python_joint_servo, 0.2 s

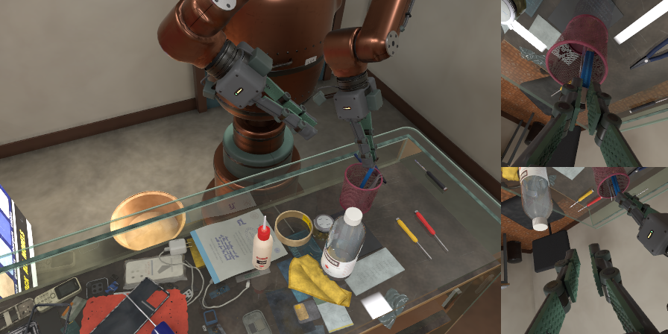R joints 140 9 130 84 -82 -104 -108, 641 -238 327, 39 67 -63, -86 50 0, 17. L joints 138 23 -128 81 -58 56 -84, 624 -29 144, 40 18 -90, -50 86 -5, 10. Torso joints 362. Camera 1122 -583 814, -62 31 -72, 42 91 3
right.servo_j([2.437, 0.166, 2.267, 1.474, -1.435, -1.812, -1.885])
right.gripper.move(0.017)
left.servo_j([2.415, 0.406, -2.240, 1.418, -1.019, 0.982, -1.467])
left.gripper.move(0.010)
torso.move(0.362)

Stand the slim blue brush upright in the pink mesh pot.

right.servo_j([2.435, 0.165, 2.268, 1.475, -1.434, -1.811, -1.887])
left.servo_j([2.388, 0.400, -2.227, 1.421, -1.053, 0.975, -1.440])
left.gripper.move(0.000)
torso.move(0.363)
